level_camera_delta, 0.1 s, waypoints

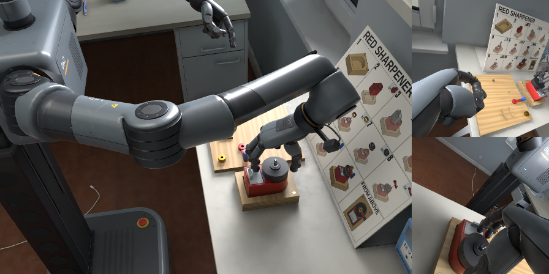R 104 721 614, 0 100 1, -98 0 17, 66, tips 17 5 124, 27 88 125, 6 88 125, -13 40 66. L -34 624 982, -18 58 -80, -94 -35 -5, 0, tips 35 -77 94, 29 -110 121, 6 -40 65, -13 -37 60. Base. Camera 1690, -5 71 70, 100 7 0

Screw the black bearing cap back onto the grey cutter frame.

R500501498498492500501t499500500i500500500m500500500r500500500 L500500499500500500500t501499500i500500501m500500500r500500500 B501500500
